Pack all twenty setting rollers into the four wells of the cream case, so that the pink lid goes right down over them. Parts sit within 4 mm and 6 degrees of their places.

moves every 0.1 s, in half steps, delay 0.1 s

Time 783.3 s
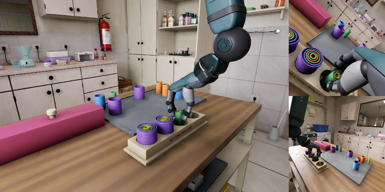C518 R526554370497600502434497575023t515528625i524566625m506566626e538415362

Rt500495500m500504500
Ri500502500
hold
Rt501500500
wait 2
R500486500
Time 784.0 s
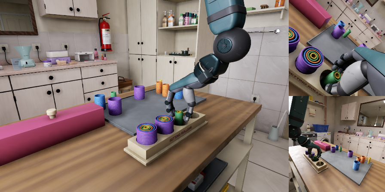C518 R526554370497600502434497575034t515522625i524571626m506571626e538415362

R502470501t500496500i500504500m500504500
R501450507
R500438518500504500500
R501448549500510500500
R502470583500516500500
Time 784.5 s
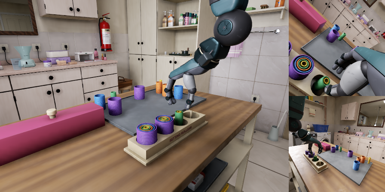C518 R526542374497600502436497577041t515519625i524575626m506575626e544402359

R500488606498518499500
R500494615498518499500
R504498617501516498500
R507498616501514498500
R504498617500514500500
